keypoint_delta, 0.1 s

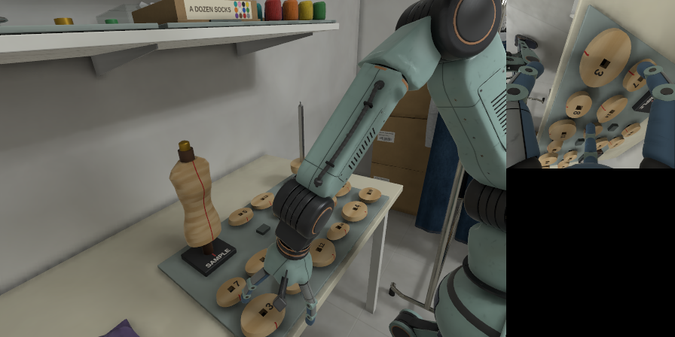R 10 480 408, -18 96 21, -66 -27 70, 139, tips 0 -78 147, 67 39 147, -67 39 147. Base. Camera 569, -4 41 91, 99 10 0

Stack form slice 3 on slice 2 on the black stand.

R488512470503501495497499502t500500500i500500500m500500500 B500500500
